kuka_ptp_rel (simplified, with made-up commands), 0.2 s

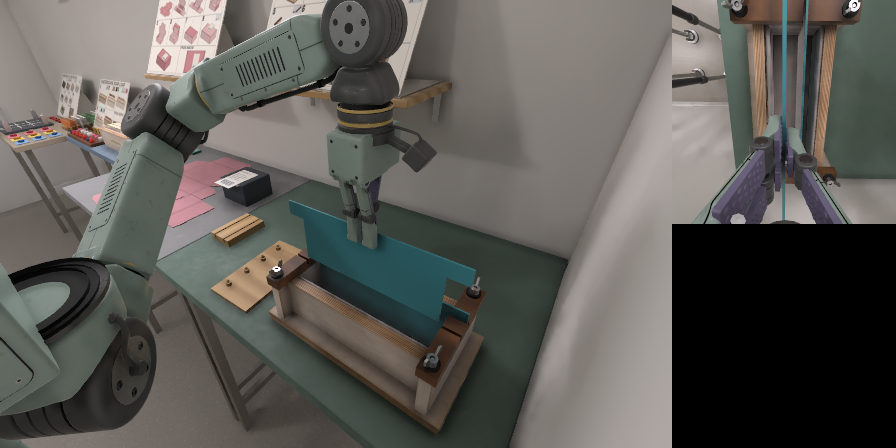R joints -43 116 59 111 53 106 9, 558 -140 226, -1 0 -100, 100 0 -1, 2. Torso joints 617. Base. Camera 252 -349 478, 64 55 -54, 62 -78 -5

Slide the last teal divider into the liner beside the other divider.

PTP_REL {A1 -0.25, A2 -1.20, A3 1.26, A4 2.11, A5 1.24, A6 -1.53, A7 -0.51}
GRIP(0.0)
